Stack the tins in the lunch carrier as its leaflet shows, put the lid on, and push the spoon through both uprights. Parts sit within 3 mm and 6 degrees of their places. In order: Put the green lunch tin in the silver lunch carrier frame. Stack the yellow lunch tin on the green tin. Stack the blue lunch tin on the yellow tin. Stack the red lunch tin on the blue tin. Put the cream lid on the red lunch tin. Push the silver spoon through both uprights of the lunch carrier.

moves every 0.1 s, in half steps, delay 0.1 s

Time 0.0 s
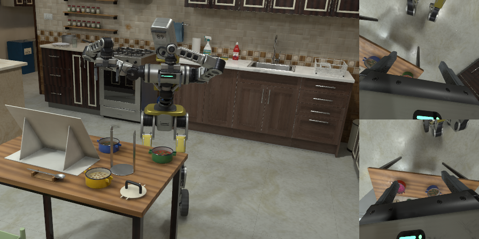C519 R403616754500600500600500504110e366586810 L496618747500600500600500504110e564585756

hold
E508510
E527533
E547557
E556568
E545555
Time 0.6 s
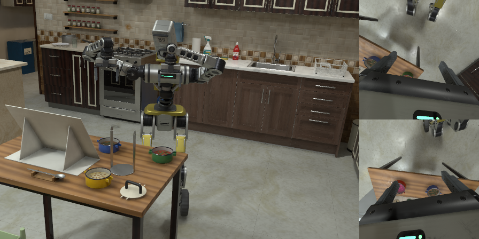C519 R403616754500600500600500504110e366586810 L496618747500600500600500504110e564585756

hold
hold
hold
hold
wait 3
R500496500 L500496500
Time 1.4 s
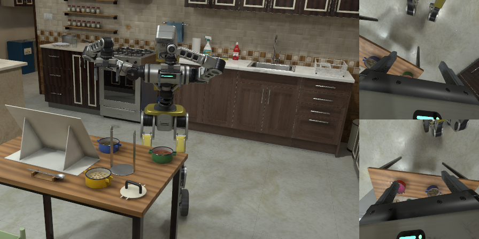C519 R403616754500600500600500504110e366586810 L496618747500600500600500504110e564585756

R500482500e500482500 L500482500e500482500
R500466500e500466500 L500466500e500464500
R500454500e500456500 L500454500e500456500
R500448500e502452500 L500448500e498454500
R500452500e502452500 L500452500e498454500
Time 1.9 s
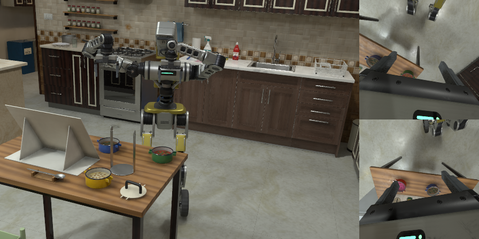C519 R403609754500600500600500504110e366580810 L496611747500600500600500504110e564579756

R500458500e500456500 L500458500e500458500
R500458500e500458500 L500458500e500458500
R500462500e500462500 L500462500e500460500
R500476500e496470500 L500476500e502468498
R500492500 L500492500
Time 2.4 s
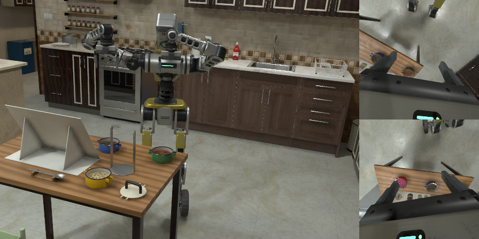C519 R403596754500600500600500504110e366567810 L496598747500600500600500504110e564567756

hold
hold
hold
hold
B501500498
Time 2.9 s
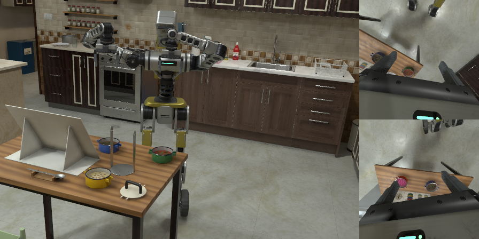C519 R403595754500600500600500504110e366566810 L496597747500600500600500504110e564565756

B506500490
B514500476
R498500498 B522499462
L497500496 B529499450
B535498440
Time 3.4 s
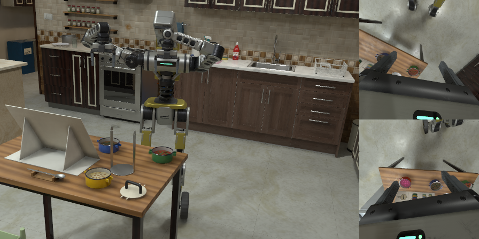C519 R397595755500600500600500495110e364566813 L489597739500600500600500495110e559565745

B539498433
R498502501 B541497430
B540497431
L498500501 B538498434
B534498441
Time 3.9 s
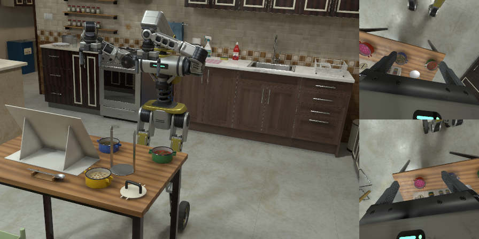C519 R377595759500600500595500469110e362566824 L463597721500600500595500469110e533565709

B529498450
R500498500 B522499462
B513500476
R503498501 B505500491
R504498499 L506498501 B507500502
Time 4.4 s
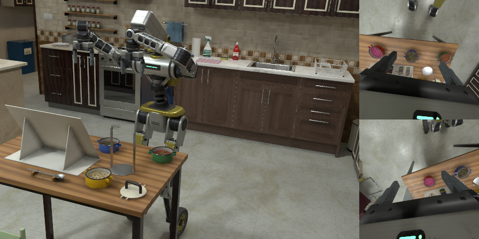C519 R367595764500600500590500455110e361566832 L445597713500600500590500455110e510565689

B518500507
B531500510
R496504493 L496504493 B543501513
B552501516
B558501518
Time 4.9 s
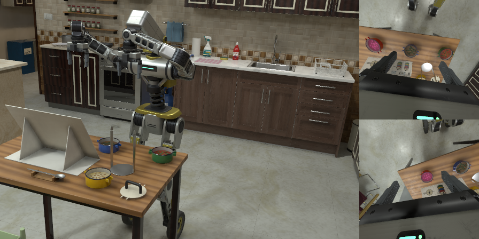C519 R362595747500600500591500459110e355566817 L442597699500600500591500459110e508565678

B561501519
B562501519
B559501518
B553501516
B544501514
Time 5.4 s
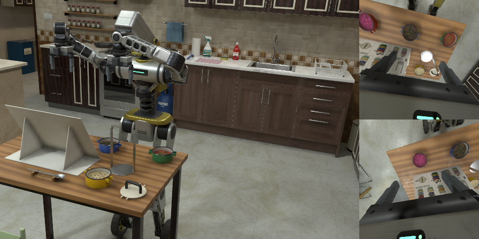C519 R352595707500600500594500465110e340566777 L435597665500600500594500465110e502565650

B534500511
B523500508
B510500503
hold
hold
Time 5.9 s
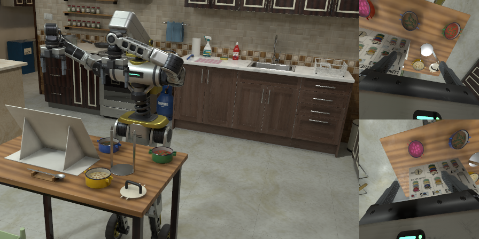C519 R348595691500600500595500468110e333566757 L433597651500600500595500468110e500565636

hold
hold
hold
hold
L513516500500488500495e521496501
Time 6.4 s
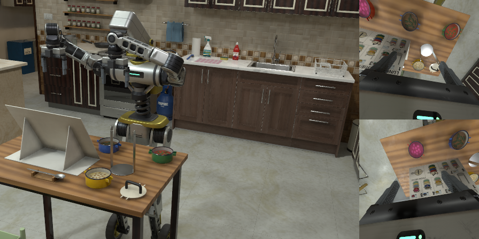C519 R349595692500600500595500468110e334566758 L433597652500600500595500468110e500565636

L527538495500474500485e542496499
L546558493500460500500e558508495
L556574492500450500489e568522493
L564586490500442500500
L569590490500438500489
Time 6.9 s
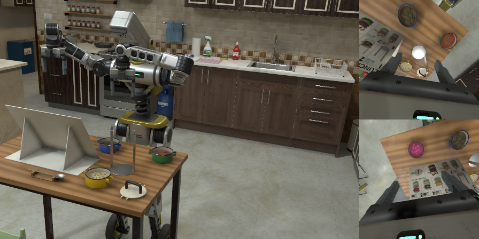C519 R349595692500600500595500468110e333566757 L444612651500600500600500502084e512567636

L569592490500438500500
L569590490500438500489
L568590488500438500500
L568590488500438500488e574540519
L570590487500438500500
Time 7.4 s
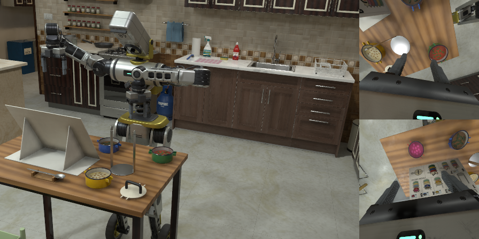C519 R349595692500600500595500468110e333566757 L464638648500600500581500559050e533579637

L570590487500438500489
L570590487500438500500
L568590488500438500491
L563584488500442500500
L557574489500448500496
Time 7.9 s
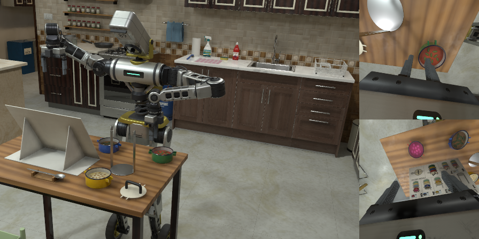C519 R349595692500600500595500468110e333566757 L483663645500600500533500594030e552592646

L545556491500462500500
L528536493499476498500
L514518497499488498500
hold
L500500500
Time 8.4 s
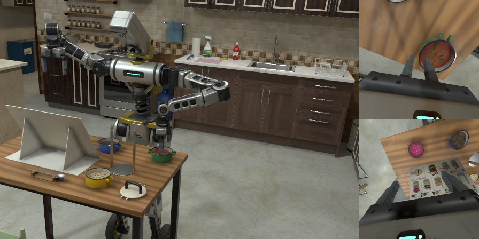C519 R348595692500600500595500468110e333566757 L492674643500600500507500600026e560597653

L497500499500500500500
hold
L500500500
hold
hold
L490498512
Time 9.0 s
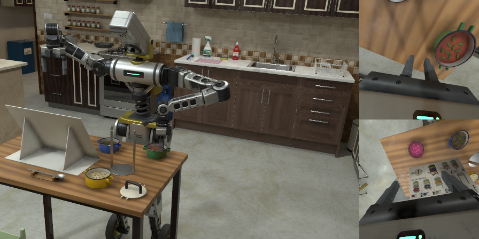C519 R349595692500600500595500468110e333566757 L492674643500600500507500600026e559597653

L481498525e486496485
L474500538
L470502542
L476504537501502502500
L484504526
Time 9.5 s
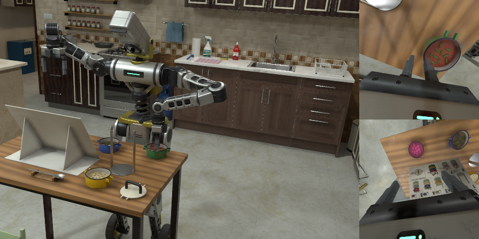C519 R348595692500600500595500468110e333566757 L485674652500600500508500600026e555598649

L493502513
L497500504
hold
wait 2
L499520503
L499540503
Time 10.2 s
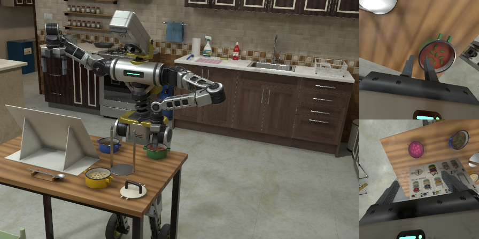C519 R349595692500600500595500468110e333566757 L484675654500600500508500600026e553599647

L499544503499500498500
L500536500
L500522500
hold
hold
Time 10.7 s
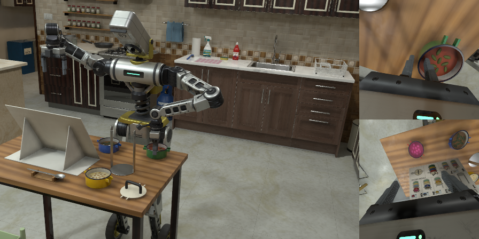C519 R349595692500600500595500468110e333566757 L484684655500600500508500600026e550604646

L500498500500500500474
hold
hold
hold
hold
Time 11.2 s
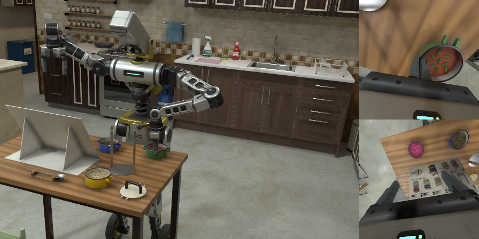C519 R349595692500600500595500468110e333566757 L484684655500600500508500600004e550604646

hold
L497482499
L493462495
L477442485501504502500e487468488
L458426474502508504500
L443412462502510504500
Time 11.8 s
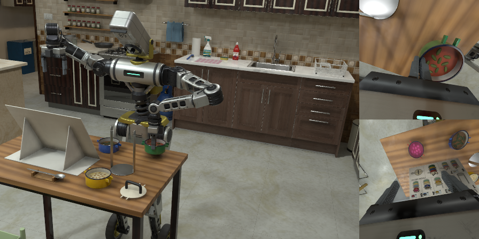C519 R349595692500600500595500468110e333566757 L480675652499600500510500599004e550600645

L435406455503510505500
L431404452503510505500
L431404447501510506500
L431404443501512506500e450456480
L434406439501512506500e445456483
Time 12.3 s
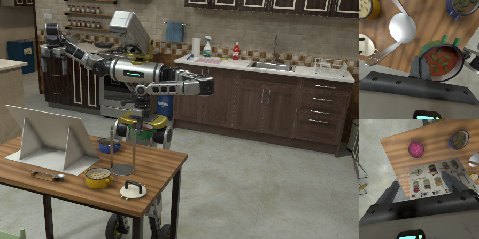C519 R349595692499600500595500468110e334566757 L462649638494600502520500598004e538589638

L435412432501510506500e445466485
L439422423501510506500e442472487
L449440416500508504500
L462458416500506504500
L475480437499506503500
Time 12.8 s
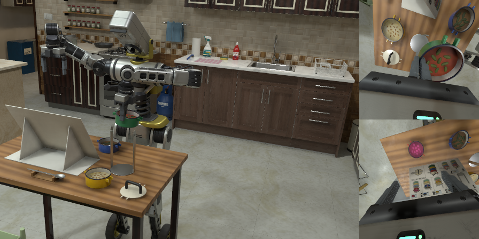C519 R348595692499600500595500468110e333566757 L446628617490599503530500595004e523580633

L486498458501504502500
L495504480
L499500494
L500498500
hold
hold
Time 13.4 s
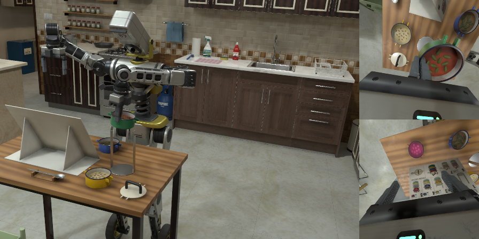C519 R349595692500600500595500468110e333566757 L443627610489599504532500595004e517580632

hold
hold
L501498502
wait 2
L500506500
L500516500502502499500
L500520500
L500516500
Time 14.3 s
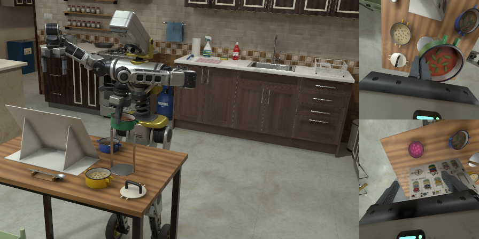C519 R349595691500600500595500468110e333566757 L443629609489599504533500594004e517581632

L502512499500500496500
L506510499497500490500
L504508500496500488500
L500508500497500490500
L496514502497500490500
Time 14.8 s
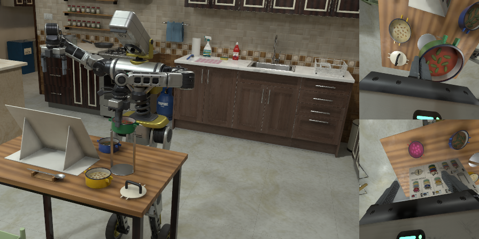C519 R348595692500600500595500468110e333566757 L444633609495600502533500594004e515582632

L495522503497500490500
L496536502
L499548503
L501558502
L500566500
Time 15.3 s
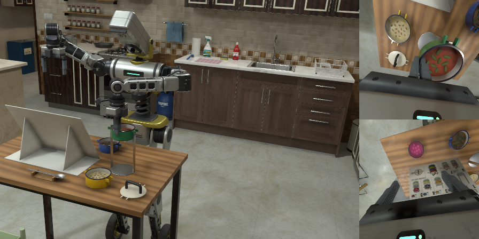C519 R349595691500600500595500468110e333566757 L443643610500600500533500594004e512584631

L500578500
L500588500e495536498
L501592502e490536498
L501590502
L498580501
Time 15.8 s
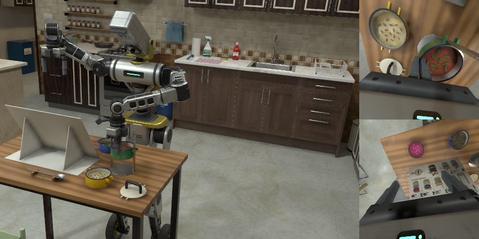C519 R349595692500600500595500468110e334566757 L443667609500600500533500594004e510595630

L498564501
L501544502
L501526502502500499500
L500516500
L500514500
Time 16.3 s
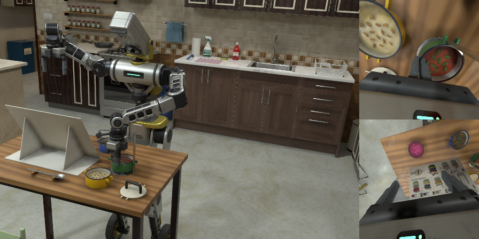C519 R349595691500600500595500468110e334566757 L443682610501600500533500594004e508603631

hold
hold
hold
L500502500500500500520
hold
hold
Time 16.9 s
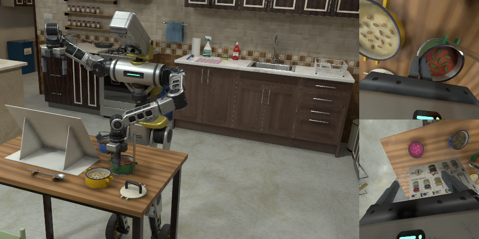C519 R349595692500600500595500468110e334566757 L443683609500600500533500594021e507604631

hold
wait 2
L500478500
L499456498500496500500
L495452494500484500500
L490460489500468500500
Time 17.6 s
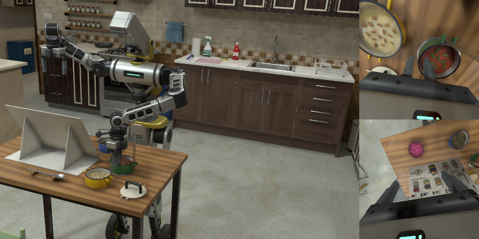C519 R349595692500600500595500468110e334566757 L443679609500600500532500595024e508602630

L487464484500452500500
L483468479500442500500
L484472481500436500500
L487476482500434500500
L486482485500436500500
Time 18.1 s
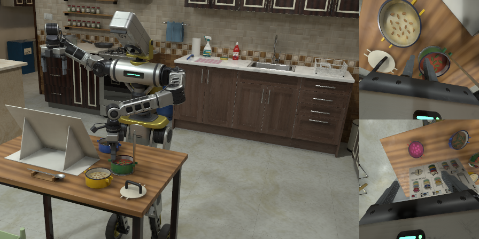C519 R349595692500600500595500468110e334566757 L439669605500600500485500599024e505598630

L487486487498436501500
L489490488498434501500
L490492489500434500504
L491496491500434500500
L492500493500434500497
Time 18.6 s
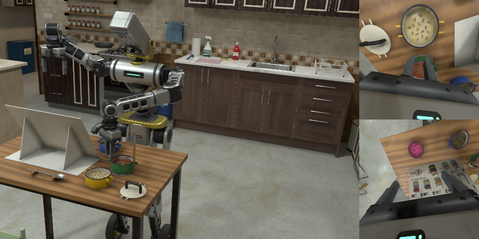C519 R349595692500600500595500468110e334566757 L436665601500600500430500571028e501597630

L493502495500434500500
L494504496500436500500
L495508498500436500500e489494501
L495510498500434500500e489496501
L495510498500434500500
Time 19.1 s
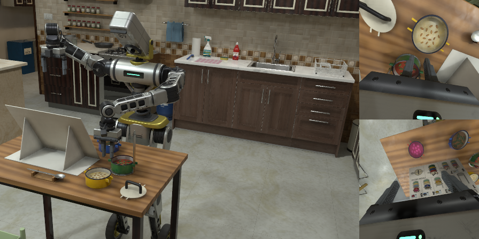C519 R349595692500600500595500468110e334566757 L434666600500600500401500516025e498597631

L497514499500434500500
L497514499500434500500
L498516501500434500500
L496516502500434500500
L496518502500436500500
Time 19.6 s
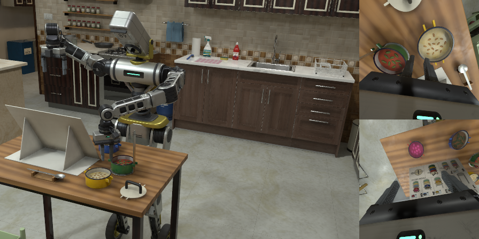C519 R349595692500600500595500468110e334566757 L433670600500600500411500454025e496598631

L497518504500438500500
L499518503500444500500
L499514503500458500500
L499508503500472500500
L500504500500486500500
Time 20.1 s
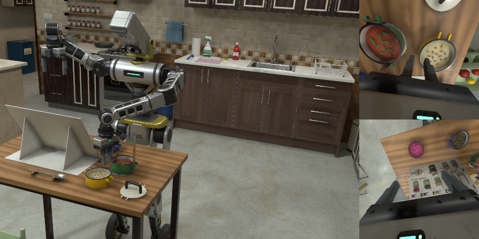C519 R349595692500600500595500468110e334566757 L432674600500600500448500415025e495601631

hold
L500500500
hold
hold
L501520497500506500500
L502540495500512500500
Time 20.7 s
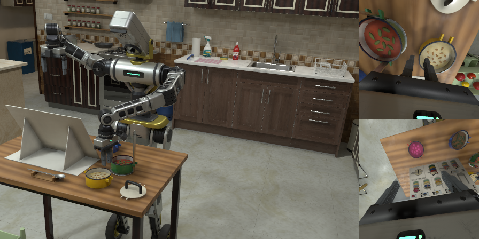C519 R349595692500600500595500468110e334566757 L432675600500600500453500412025e495601631

L502544495500510500500
L499536498
L498522501
L500506500
hold
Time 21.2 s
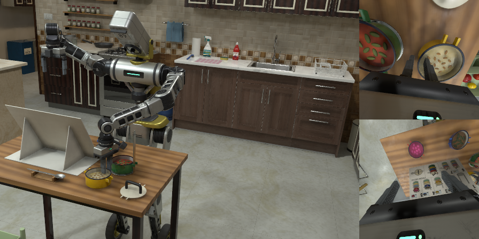C519 R349595692500600500595500468110e334566757 L432684600500600500448500415025e493606632

L500500500500500500475
L500500500
hold
hold
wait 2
L500476500
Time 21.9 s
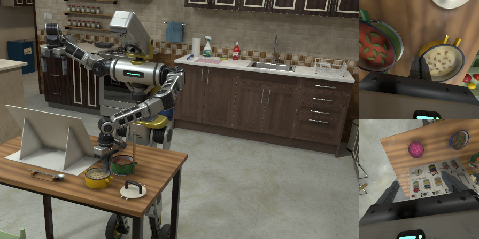C519 R349595692500600500595500468110e334566757 L433684600500600500448500415004e493606632

L502450499500504500500
L509420496498518501500
L516402496499534503500
L523404493499548503500
L527418491499560503500
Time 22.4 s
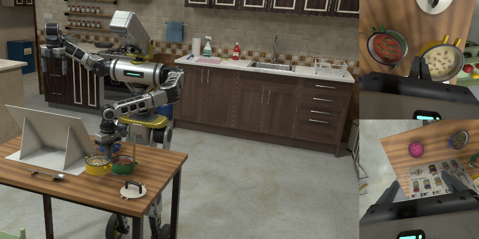C519 R349595691500600500595500468110e334566757 L435666599499600500433500426004e498598631

L529428490499564503500
L529434492499564503500
L528438493498564505500
L524440495498564505500
L523444497497562504500
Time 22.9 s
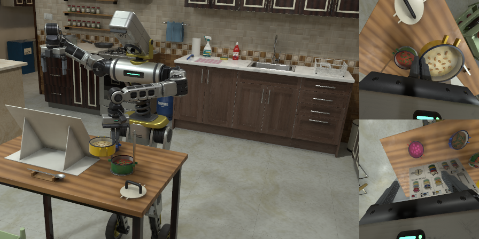C519 R349595691500600500595500468110e334566757 L443648597497600501402497479004e508589630

L520448499497562504500
L518452500497564504500
L514454502497564504500
L512458505498564505500
L510462506498564505500
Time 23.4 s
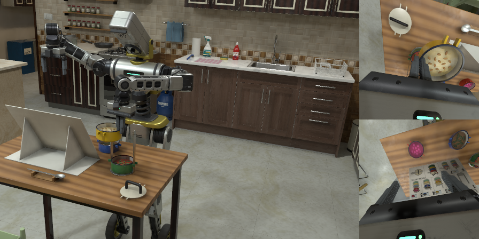C519 R349595691500600500595500468110e333566757 L448634597495600501408495539004e514584631

L506468508497564504500
L501470511497564504500e509486504
L496476515496562506500e508488503
L494484519496562506500
L488490521496564504500
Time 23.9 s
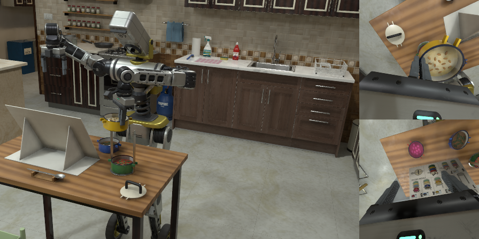C519 R348595692500600500595500468110e333566757 L449627601492600502448494585004e517581632

L485494523496564504500
L483496524498564505500
L485496523498562505500
L485496523496558506500
L486498521497550504500
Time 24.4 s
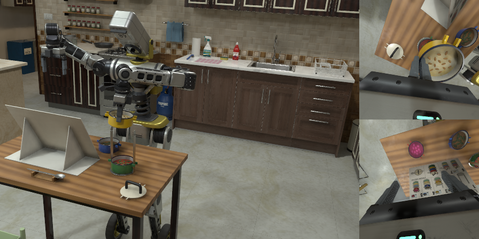C519 R349595691500600500595500468110e334566757 L445626607490599503507498600004e517582632

L489504514499538503500
L494510510499524503500
hold
L501500502502502499500
hold
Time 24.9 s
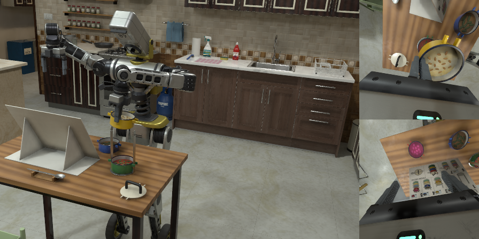C519 R349595691500600500595500468110e334566757 L443627609488599504532500595004e516584632

hold
L500498500500500500500
hold
hold
L502506499502498499500
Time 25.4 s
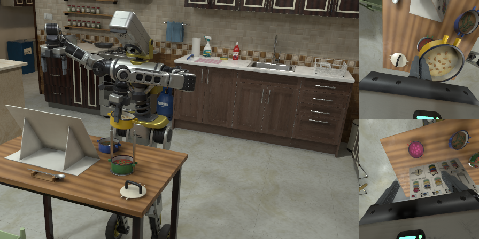C519 R349595691500600500595500468110e334566757 L443627609489599504532500595004e516584632

L504516498
L504520498
L503518501501500497500
L504514500499500494500
L504508500498500492500
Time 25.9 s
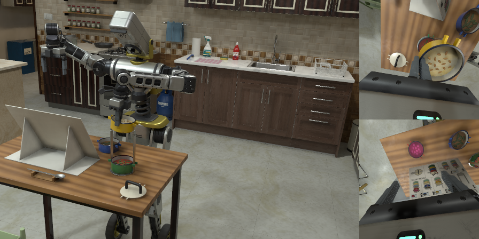C519 R349595691500600500595500468110e334566757 L444632609490599503531500595004e517586631

L503506501497500490500
L500508500496500488500
L498516501496500488500
L496522502498500492500
L498534501500500496500
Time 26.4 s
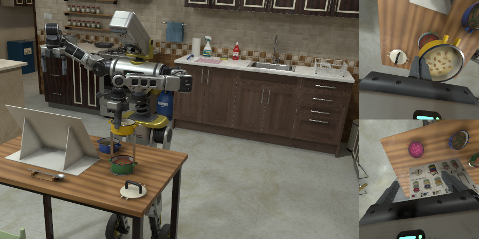C519 R348595692500600500595500468110e333566757 L443636609499600500531500595004e513585631

L498546501
L499558503
L501566502
L500578500e499532498
L500586500e493532499
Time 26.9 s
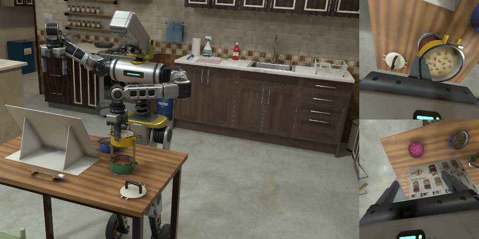C519 R349595692500600500595500468110e334566757 L443652609500600500531500595004e512592630

L500580500
L500564500
L500542500
L500526500
L500516500
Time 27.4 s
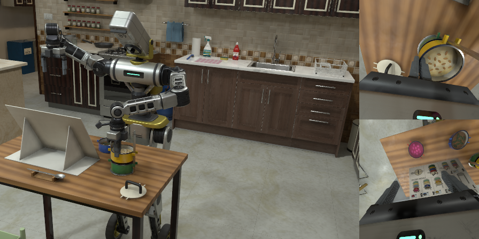C519 R349595692500600500595500468110e334566757 L443670609500600500531500595004e510600630

L500514500
L500508500
L500502500
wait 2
L500502500500500500520
hold
